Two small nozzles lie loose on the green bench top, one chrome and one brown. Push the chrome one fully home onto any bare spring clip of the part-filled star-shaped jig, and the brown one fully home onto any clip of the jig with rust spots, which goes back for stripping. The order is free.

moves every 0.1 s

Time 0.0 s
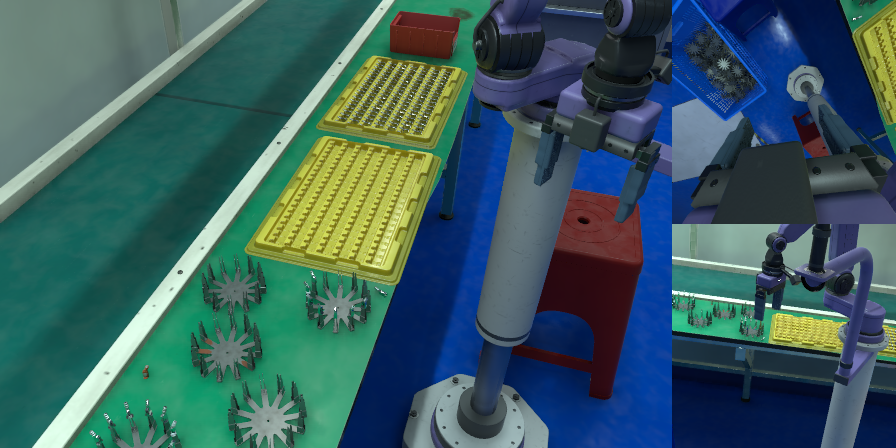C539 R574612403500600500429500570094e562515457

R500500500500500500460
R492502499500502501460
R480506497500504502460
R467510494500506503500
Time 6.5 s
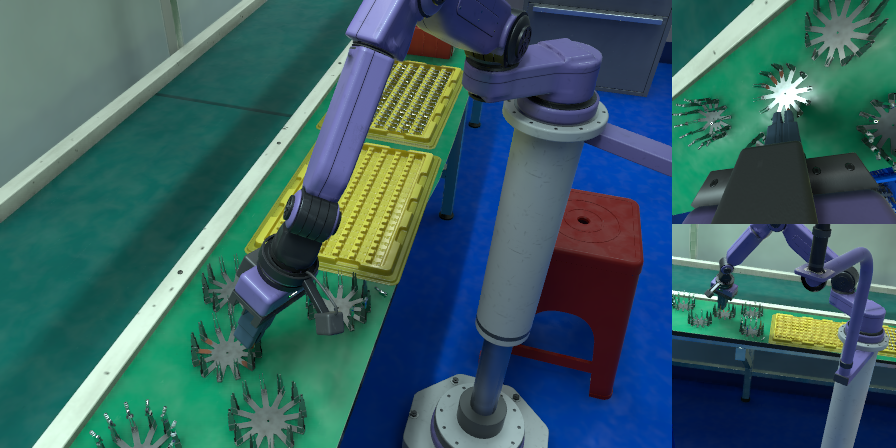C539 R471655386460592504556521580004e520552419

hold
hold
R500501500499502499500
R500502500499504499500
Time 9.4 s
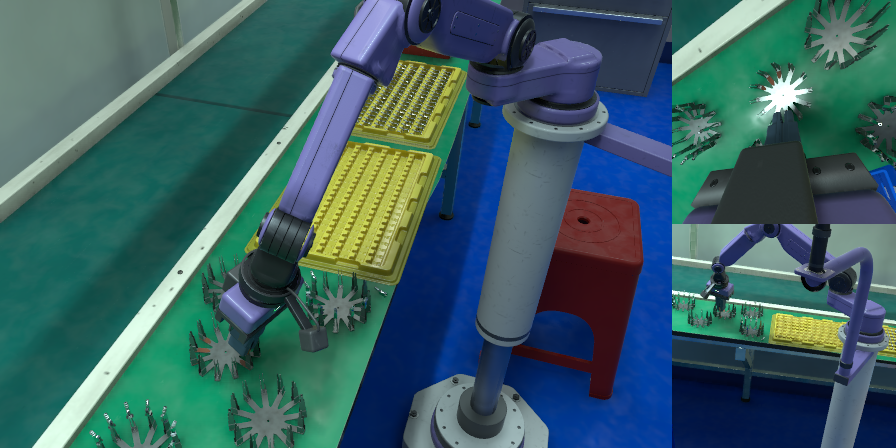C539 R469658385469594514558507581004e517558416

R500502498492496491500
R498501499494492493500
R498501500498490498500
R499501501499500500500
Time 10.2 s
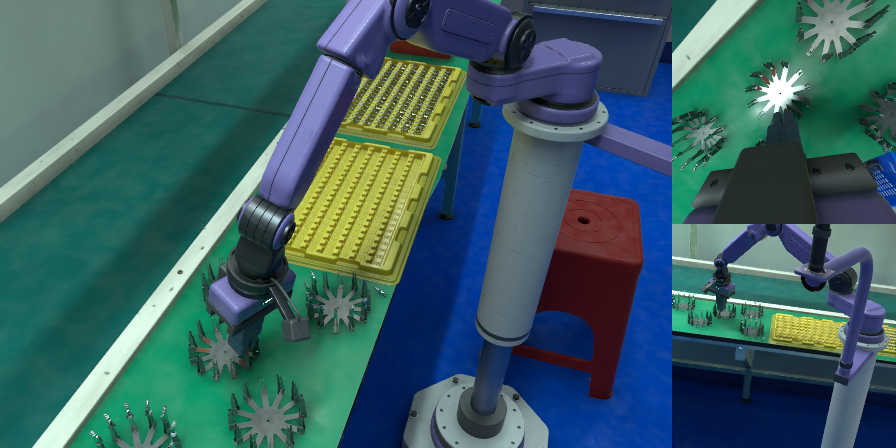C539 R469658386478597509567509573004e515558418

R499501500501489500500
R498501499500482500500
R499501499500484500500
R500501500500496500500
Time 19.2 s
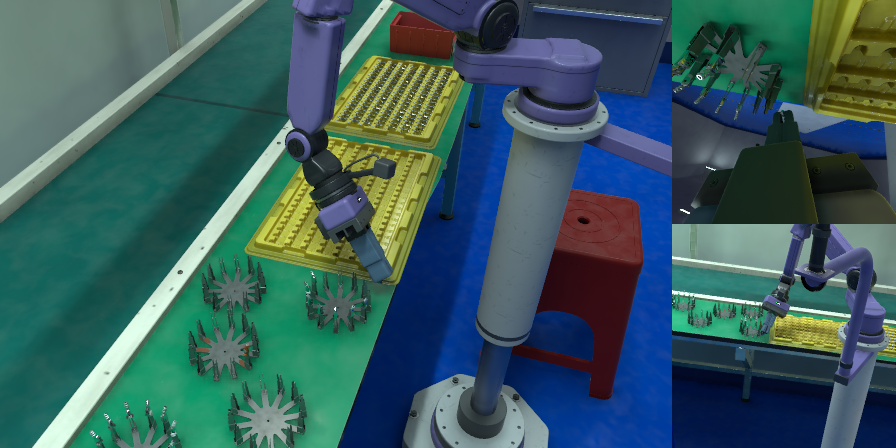C539 R517659419549575455523539589004e503551453

R497495503490488508500
R496495502490488508500
R495496502490487508500
R495497502490487508500e497499503
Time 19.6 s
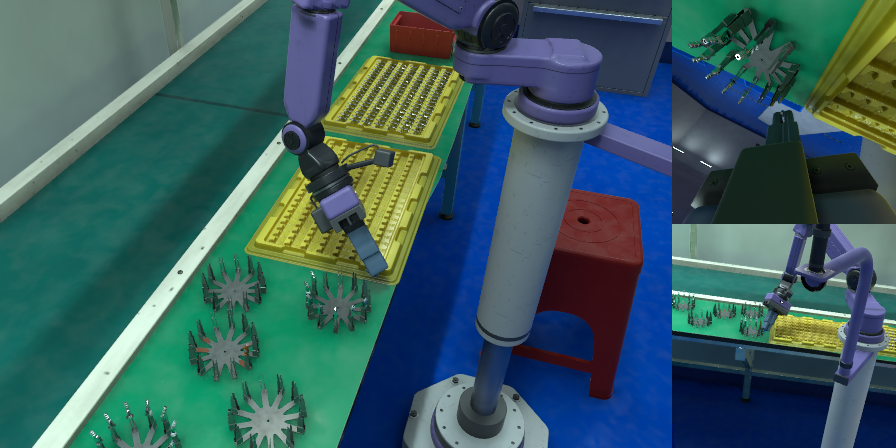C539 R515657420549574453500554584004e502550455

R494497502490488508500
R494497502490488508500
R494497502490488509500
R494497502490488509500
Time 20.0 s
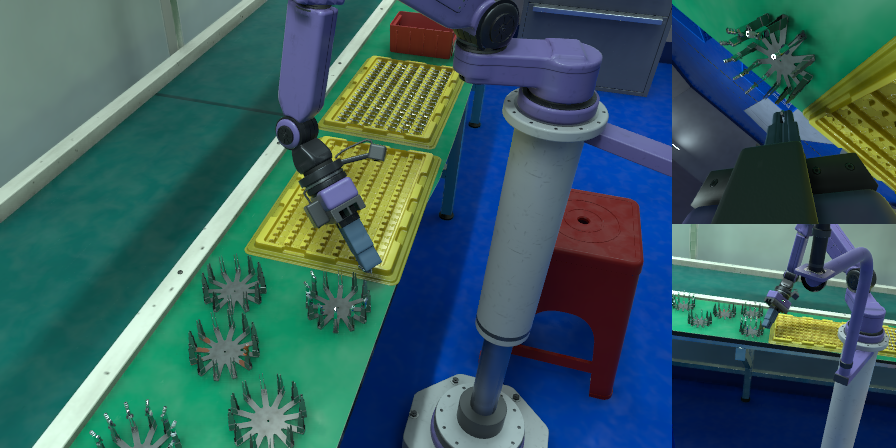C539 R513656421548573451477564573004e501549457

R493498502490488509500e496499503
R493498502490488509500
R494498501490488509500
R493498501490489509500
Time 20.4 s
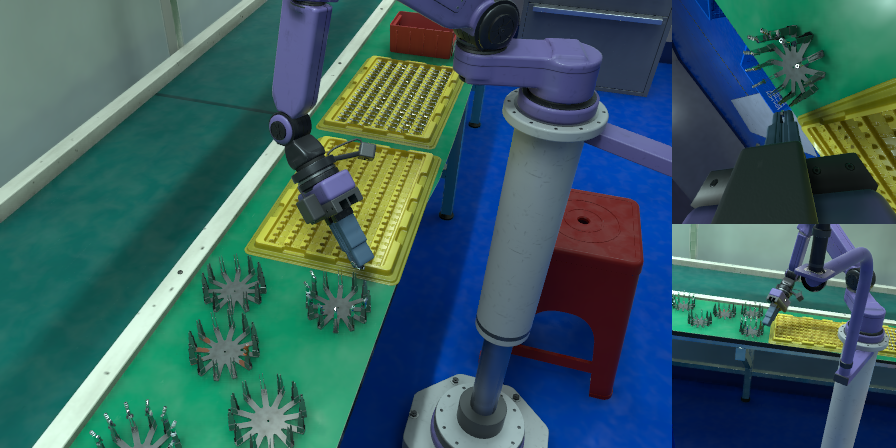C539 R510655422547571449456570556004e500549459

R493499501490489509500
R492499501490488509500
R492499502490488510500
R492499502490489510500
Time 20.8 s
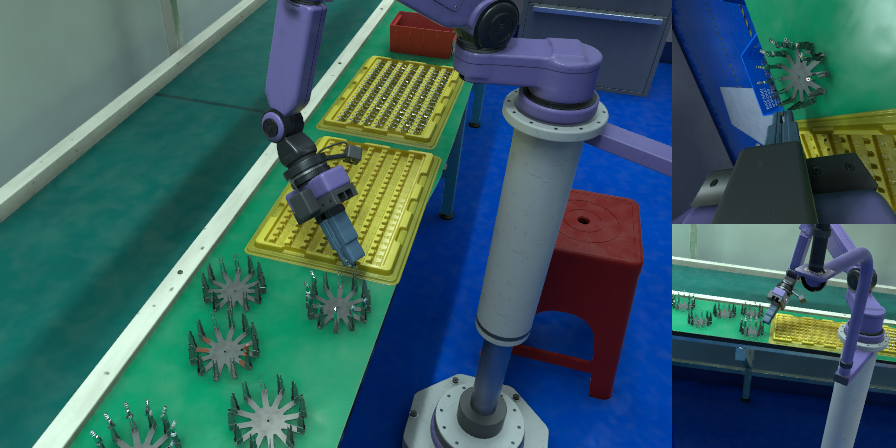C539 R506654422546570446437569535004e499550461

R492499501490489509500
R492500501490489510500
R491500501490488510500e494502500
R491500500491488510500e493502499
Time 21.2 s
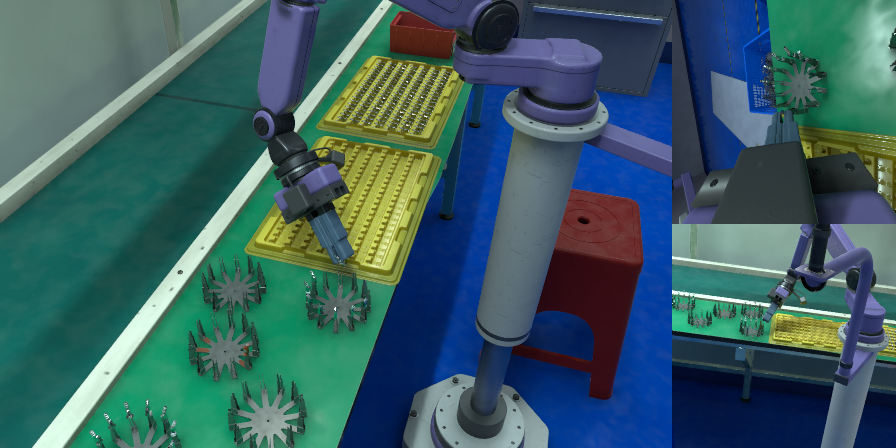C539 R502654423546568444423562512004e497551463

R492500500491489510500e496503501
R491501501490489511500
R491501500490489511500
R491501500491489510500
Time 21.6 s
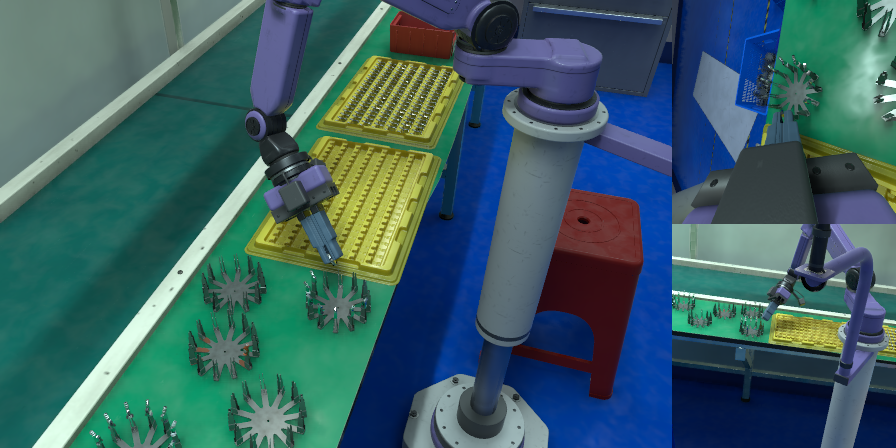C539 R499654423545567441413549490004e496553464

R491502500491489510500
R492503500490489511500
R493503499490490511500
R494504499491490510500
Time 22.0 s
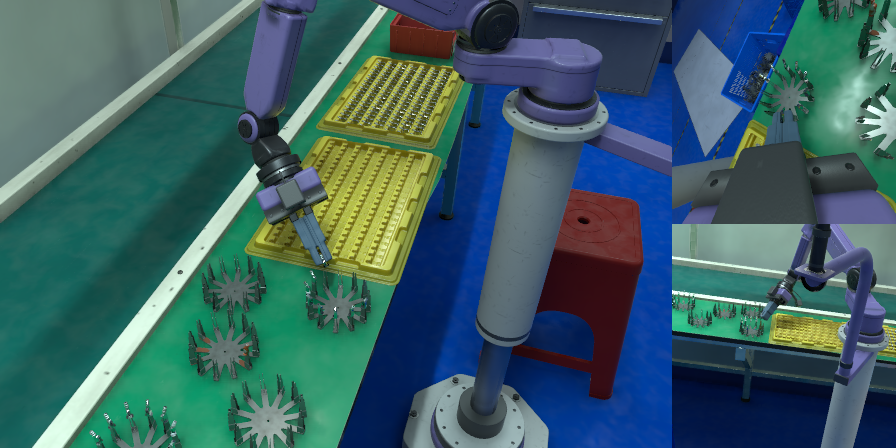C539 R495656423544566439410531469004e494555465

R496504500493491509500
R498503500495493506500
R499502499496496504500
hold
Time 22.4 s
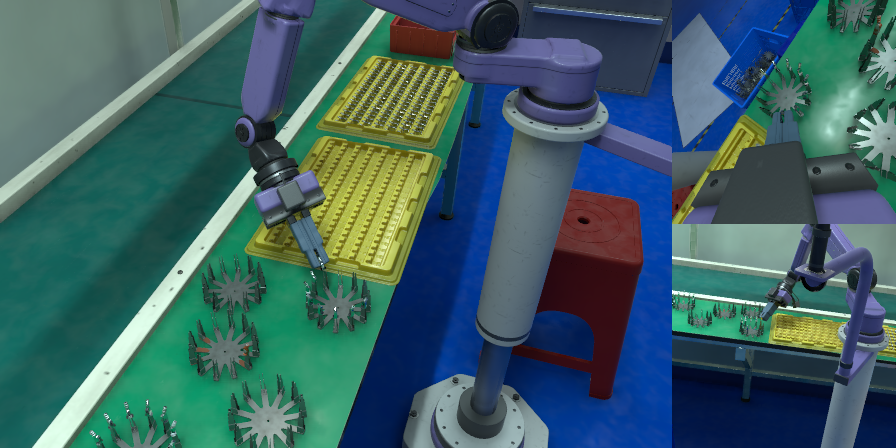C539 R494657422544565438411521459004e493557466

hold
R500500500500500500500
hold
R500501500
R500503500
R500505500500499500500
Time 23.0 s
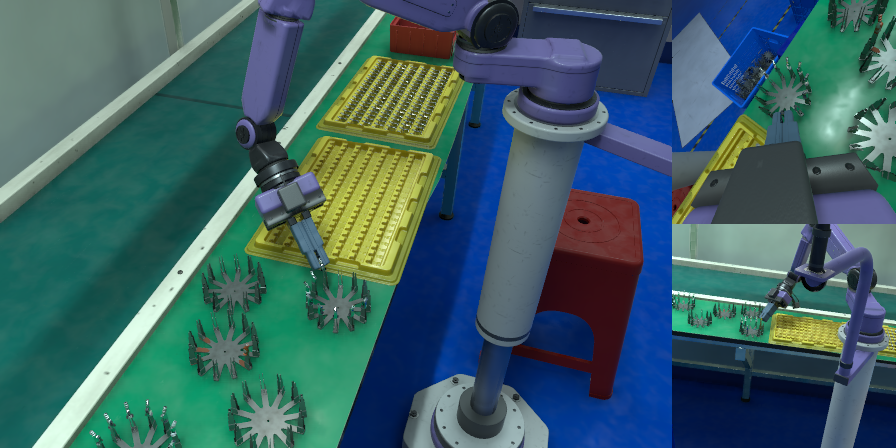C539 R494658422544565438411521459004e493558466

R501504500
R502503501500500500500
R503503501
R503503501501501501500
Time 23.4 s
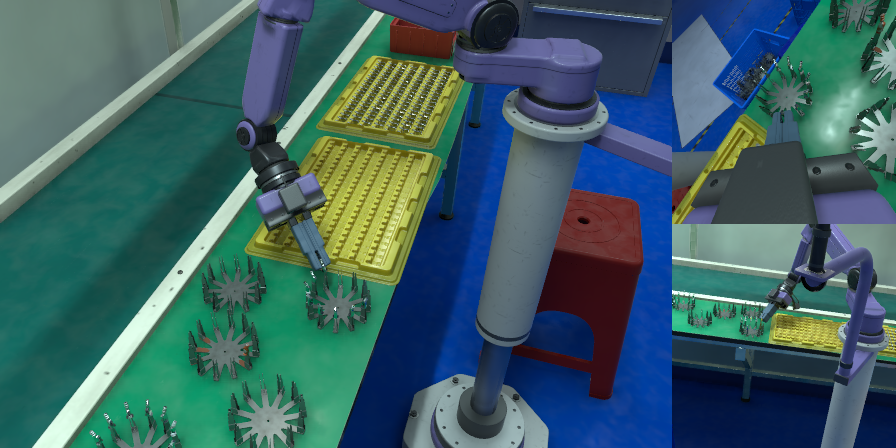C539 R495658423544564437411521459004e493559466

R503504501502500505500
R502504501503499508500
R502505501503499509500
R502506501503499509500
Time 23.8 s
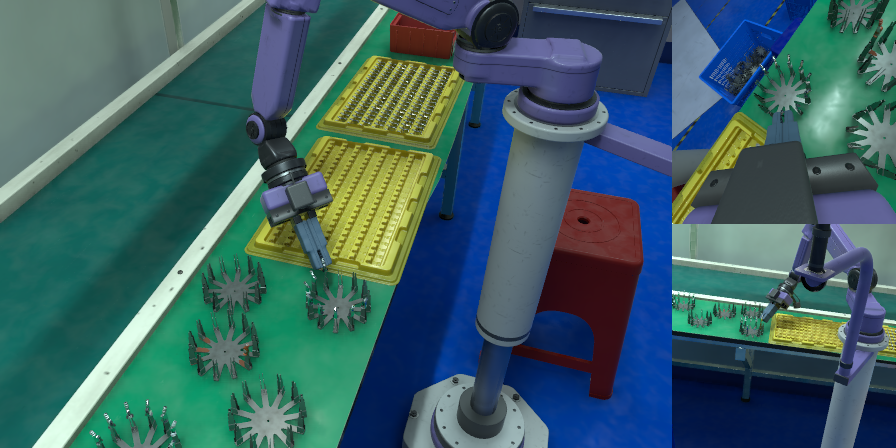C539 R495658423537569438410511459004e495555466

R502505500503499506500
hold
hold
R502505499507500503500
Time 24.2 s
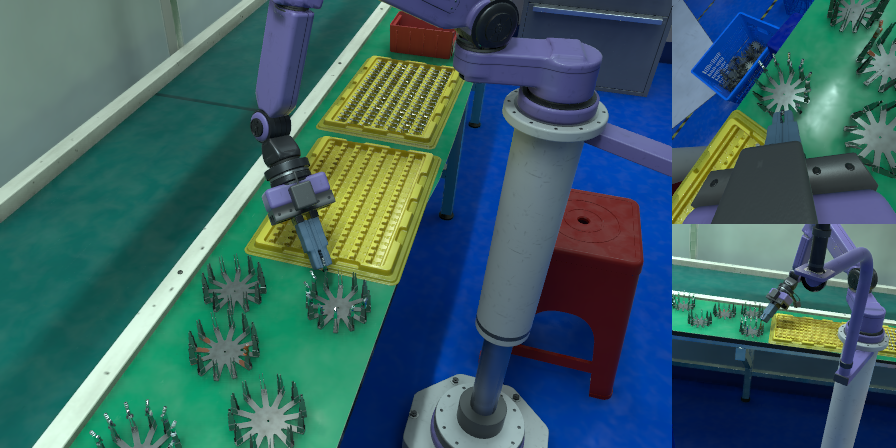C539 R495658423534572440409508459004e496554465

R502506499511500505500
R503506497509500504500
R503505496504499502500
R503505497499499501500
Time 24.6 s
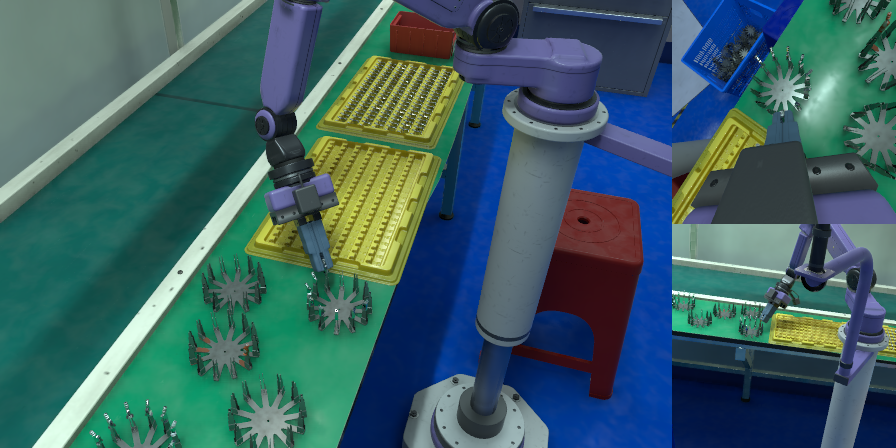C539 R495659422531578446409507459004e499550462

R502505499496500500500
hold
hold
hold
R500502499501500500500
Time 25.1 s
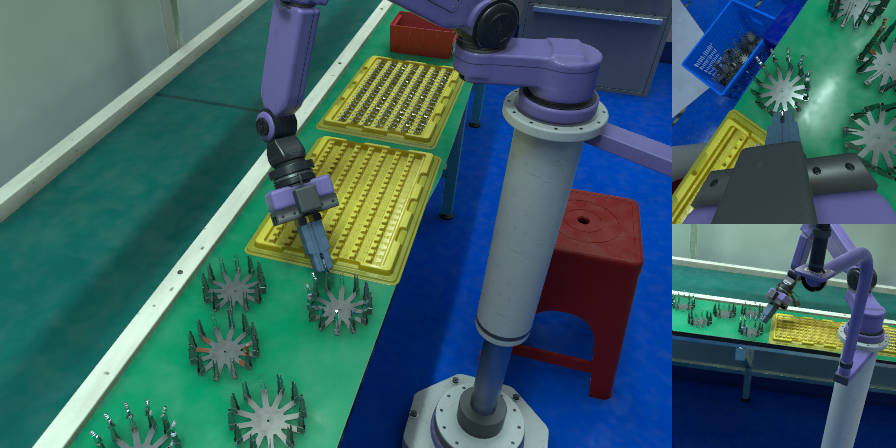C539 R495659422531576443409506459004e498552463

R498500499500500500500
R498497499
R500494500
R501495500501500496500
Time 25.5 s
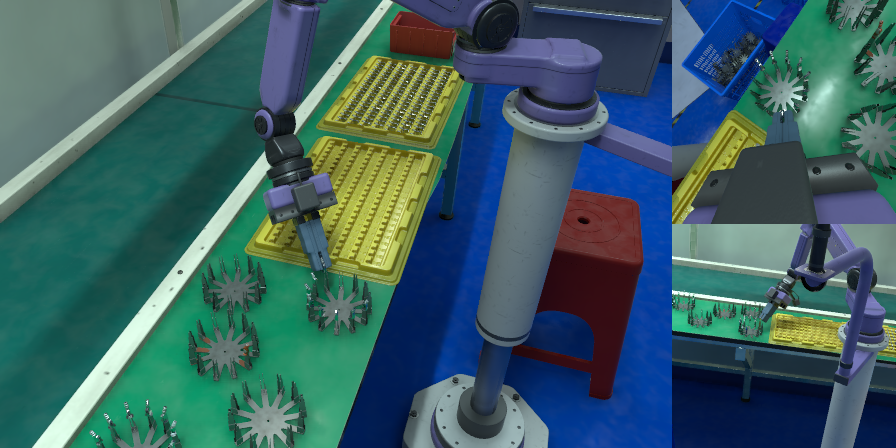C539 R495658422531576443409506459004e498551463

R500498499501501491500
R500499499501501490500
R500500500501501491500
R500500499500501494500
